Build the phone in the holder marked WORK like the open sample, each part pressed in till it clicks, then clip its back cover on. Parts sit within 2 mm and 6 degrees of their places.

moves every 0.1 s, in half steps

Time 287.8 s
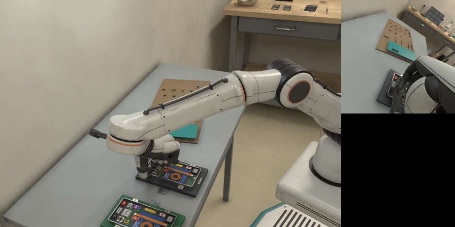C534 R479669420493600503547501588002t524549655i526583657m509562597r486558586l470557578e570598422

Rm500499505l500498503
Rm500498505r500501504l501498504
R503494503m499499504r500500503l501499503
R503488503m499500503r500500503l501500503
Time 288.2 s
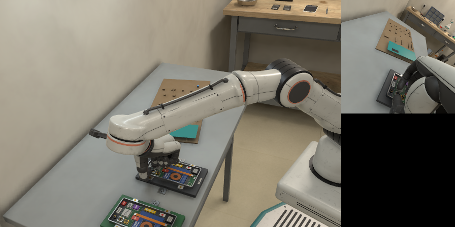C534 R479669421493600503547501588003t524548655i525585657m509560602r486559590l470555582e570598422

R507480513l500500502
R513476533499498501500m500501502r500499502
R523476557499496501500i500499499m500501502
R530476578500496500500r500499502
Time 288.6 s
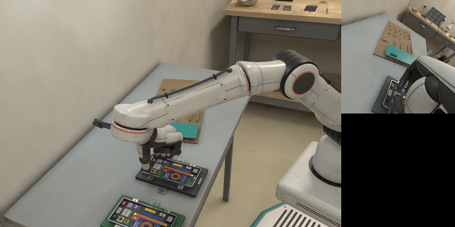C534 R482665427492600502545501589004t524548655i525585657m509561604r486558593l470555584e574592425

R535480592503496500500
R537484599503494500500
R538486600500494500500
R538488603500496500500
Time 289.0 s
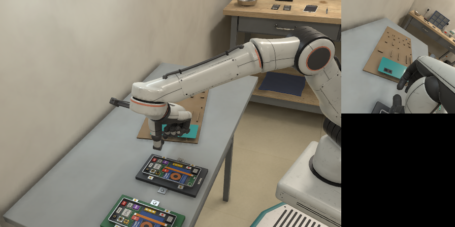C534 R489662448492600502541502591004t524548655i525585657m509561605r486557594l470555584e585581435

R538490600501496499500
R537492602
R538494600503496500500
R538496603503496500500
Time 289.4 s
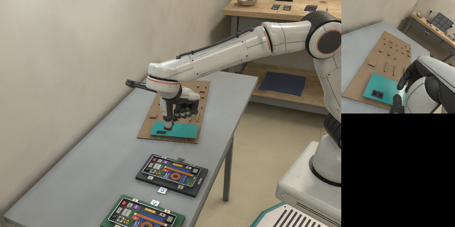C534 R497660470492600502538502592004t524548655i525585657m509561605r486557594l470555584e595575443

R538496600503496500500
R537496599503496500500
R537498602503496500500i501500500
R537498602503496500500
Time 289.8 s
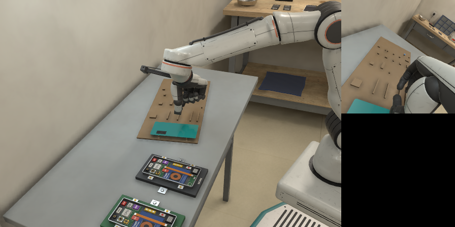C534 R504660489492600501536502593004t524548655i525585657m509561605r486557594l470555584e603572448

R538500603503496500500
R538500603503496500500i499500500
R538502603503496500500
R537504602503496500500
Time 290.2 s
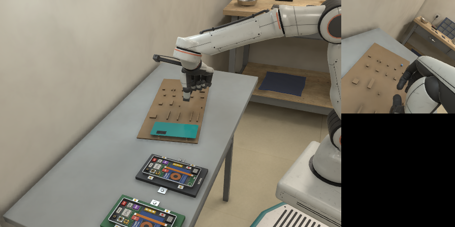C534 R512661514492600501532501595004t524548655i525585657m509561605r486557594l470555584e608570453

R538506603503496500500
R537508602503496500500
R537510599503496500500
R533514592503496500500
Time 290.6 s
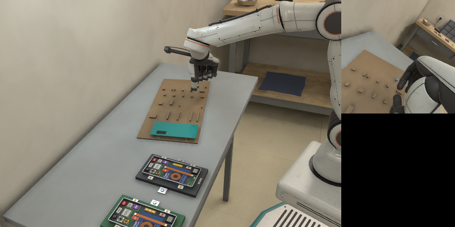C534 R519663534492600501529501596004t524548655i525585657m509561605r486557594l470555584e610570457

R528516579504496501500
R521516561504496501500
R514514537
R507514516
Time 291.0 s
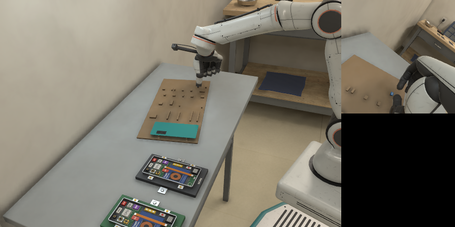C534 R525666549491600501526501597004t524548655i525585657m509561605r486557594l470555584e609571461

R501510501
hold
hold
hold
